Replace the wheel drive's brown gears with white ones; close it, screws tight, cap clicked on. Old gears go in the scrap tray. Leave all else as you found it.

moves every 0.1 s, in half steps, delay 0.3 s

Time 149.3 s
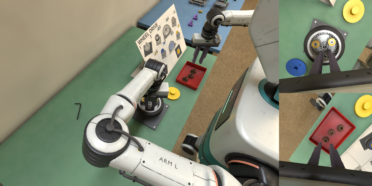C555 R585660416500600500400500503028e660596418 L515664341500600500600500498019e486577274

hold
hold
L500486500
L500462500
L489454482500500500524
L468466451
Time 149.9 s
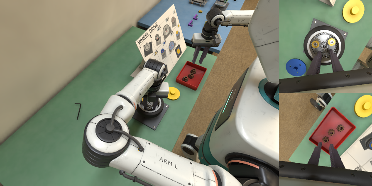C555 R585660416500600500400500503028e660596418 L515663341500600500600500498026e486576274

L455482426
L448494414
L446506413e489506401
L446516413e495510403
L446524413e499520402
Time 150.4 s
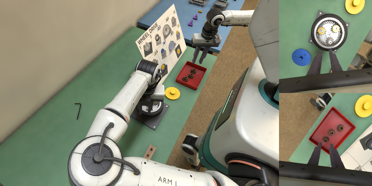C555 R585660416500600500400500503028e660596418 L506655327500600500600500498047e483574256

L448532414e505526410
L449536417e511528414
L449536417e516530415
L454534422e520528425
L460528436e519522441
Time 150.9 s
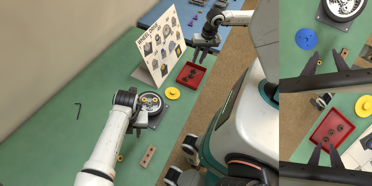C555 R585660416500600500400500503028e660596418 L491662303500600501600500498050e484579229

L472518459
L489508482
hold
L500498500
hold
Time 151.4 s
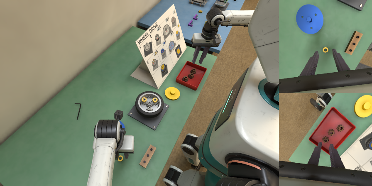C555 R585660416500600500400500503028e660596418 L483668288500600500600500498050e488585215

hold
L499516502500500500492
L501534504
L501540504
L501538504
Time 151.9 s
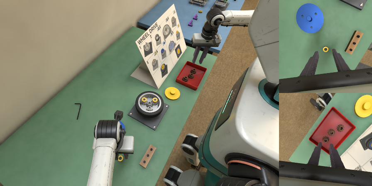C555 R585660416500600500400500503028e660596418 L482669288500600500600500498050e488585215

L501534502
L502530501
L502518501
L500506500
hold
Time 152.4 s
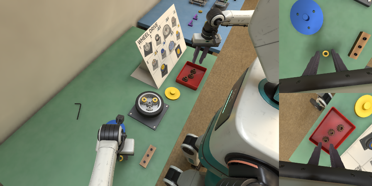C555 R585660416500600500400500503028e660596418 L483680289500600500600500498042e486589218

hold
L500500500500500500460
L500500500500500500460
L500500500500500500460
hold
L500500500500500500460
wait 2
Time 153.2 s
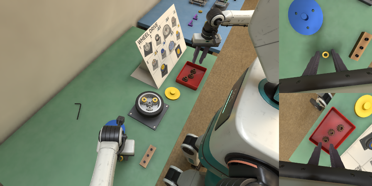C555 R585660416500600500400500503028e660596418 L483680289500600500600500498030e486589218

hold
L500492500
L500478500
L503458505
L508440515e501474502
L520436531e495466524
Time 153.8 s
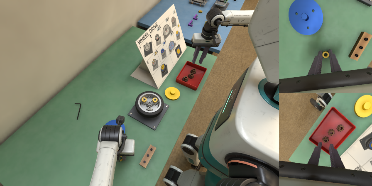C555 R585660416500600500400500503028e660596418 L483678289500600500600500498023e486588217

L534444554e486468548
L542456571e481470572
L547466576e483470580
L548470579e489472582
L548470579
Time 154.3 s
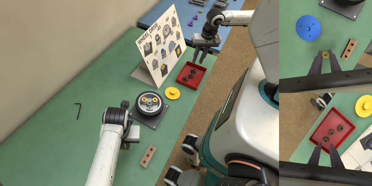C555 R585660416500600500400500503028e660596418 L490663300500600500600500498023e484580227

L548474579
L550480579
L551488582
L551498582
L547504574e518492582
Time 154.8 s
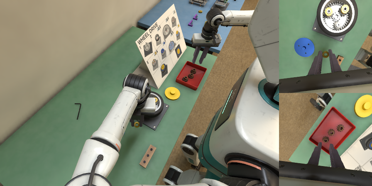C555 R585660416500600500400500503028e660597418 L503655322500600499600500498023e483574252

L538504563
L525502543
L511502518
hold
hold
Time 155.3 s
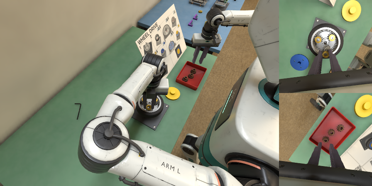C555 R585660416500600500400500503028e660597418 L515656341500600499600500498023e487573273

hold
L500508500
L501516498
L500516500
L500512500
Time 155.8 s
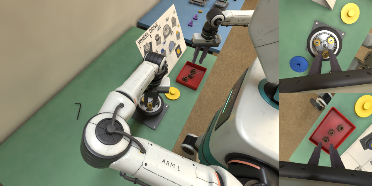C555 R585660416500600500400500503028e660597418 L515656341500600500600500498023e487573273

L500512500
L498512499
L498508499
hold
hold
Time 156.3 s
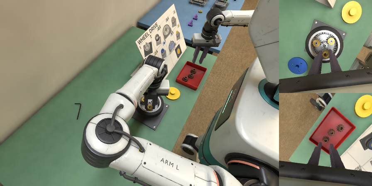C555 R585660416500600500400500503028e660597418 L515660341500600500600500498023e487575274

L500500500500502500510
L500500500500502500506
hold
hold
hold
hold
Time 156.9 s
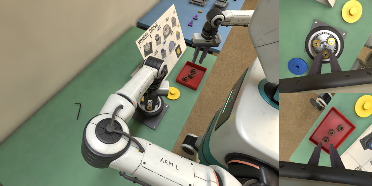C555 R585660416500600500400500503028e660597418 L515661341500600500600500497023e486575274

L500498500
L500484500
L495472496500500500513
L467472484
L436480469
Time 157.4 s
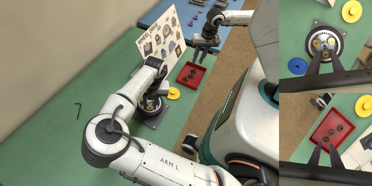C555 R585660416500600500400500503028e660597418 L515659341500600500600500497030e487575274

L418490460
L412500458
L410514457
L412526458
L417540461e492520456
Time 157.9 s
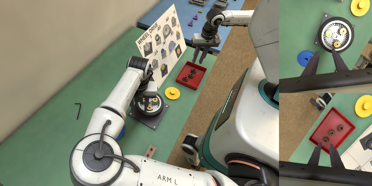C555 R585660416500600500400500503028e660597418 L498655333501600500600499497046e483575260

L423548463
L436546469
L449538475
L473520486
L490506497
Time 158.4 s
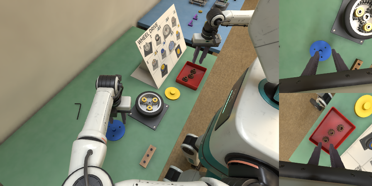C555 R585660416500600500400500503028e660597418 L476665322501600500600499497046e481582249

R500500500 L499500502
hold
hold
hold
L502522501500500500492
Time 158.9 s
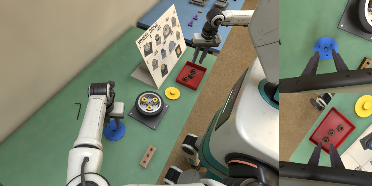C555 R585660416500600500400500503028e660597418 L472668320500600500600500497046e480584248

L504542501
L502540501
L500528500
L500522500
L500520500
L500512500
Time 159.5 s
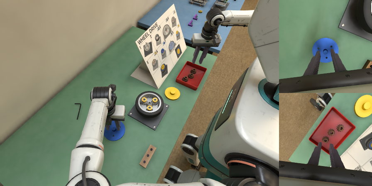C555 R585660416500600500400500503028e660597418 L473675321500600500600500497038e480587249

hold
hold
L500500500500500500462
hold
hold
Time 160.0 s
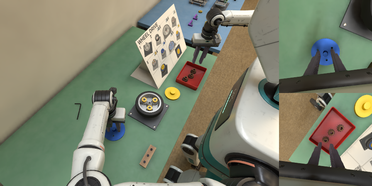C555 R585660416500600500400500503028e660597418 L473679321500600500600500497038e480589249

hold
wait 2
L500498500
L500486500
L500468500
L507444504
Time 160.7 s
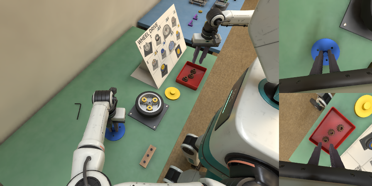C555 R585660416500600500400500503028e660597418 L473679321500600500600500497017e480589249

L518426511e506460502
L535422523e508454515
L555428535
L569440543500500500500
L574454547
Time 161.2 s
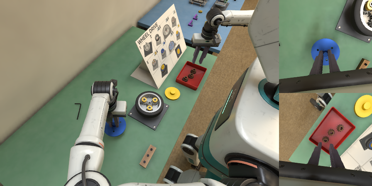C555 R585660416500600500400500503028e660597418 L477663323500600500600500497017e481580250

L579470550
L584484554
L586490554
L584492554
L572496546e523486559
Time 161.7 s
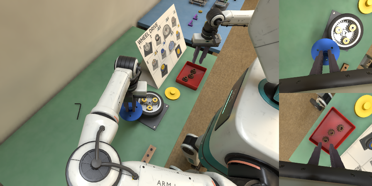C555 R585660416500600500400500503028e660597418 L498652337500600500600500497017e484574264

L555498535
L530498519
hold
L500498500
hold
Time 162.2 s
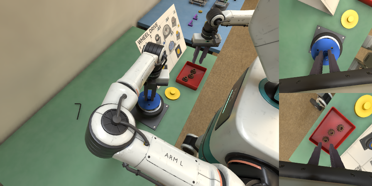C555 R585660416500600500400500503028e660596418 L515651347500600500600500497017e489571278

L500500500
L500510500
L500520500
L500522500
L500520500
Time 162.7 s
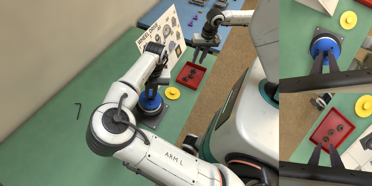C555 R585660416500600500400500503028e660596418 L515652347500600500600500497017e489571278

L500516500
L500512500
L500506500
hold
hold
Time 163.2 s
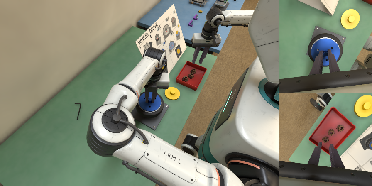C555 R585660416500600500400500503028e660596418 L515657347500600500600500497017e489574279

L500502500500500500513
hold
hold
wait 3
L500488500
L500470500
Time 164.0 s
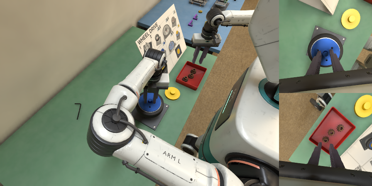C555 R585660416500600500400500503028e660596418 L515658347500600500600500497030e489574279

L496464478500496500492
L493470440500486500500
L491480410500480500500
L488492397500478500500
L488504392498476499500e488492399
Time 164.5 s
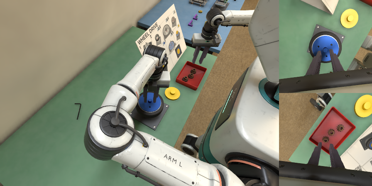C555 R585660416500600500400500503028e660596418 L515651341500600500600500502024e487570272

L488514390498476499500
L490526393498476499500
L490542397498474499500
L489552401496474499500
L489552403496476499500
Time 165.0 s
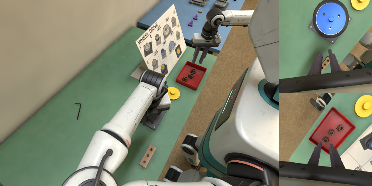C555 R585660416500600500400500503028e660597418 L511653312500600501597500524022e484570243

L491550410498478499500e519536406
L495548424500482500500
L496534449498488501500
L498514479498494501500
hold
